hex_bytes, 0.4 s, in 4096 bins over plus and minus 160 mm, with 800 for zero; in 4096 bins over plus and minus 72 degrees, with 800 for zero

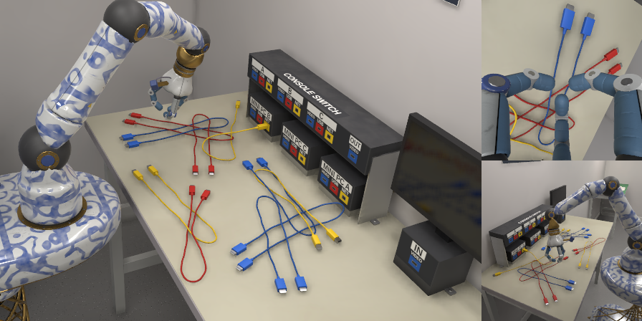R -164 805 1505, -34 93 11, -24 -20 95, 19, tips 0 -18 133, 15 9 133, -15 9 132. Base. Camera 909, 4 53 84, 100 -7 0

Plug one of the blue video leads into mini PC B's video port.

A3188C8CE945863489DCC800800800800800800800800800800800800
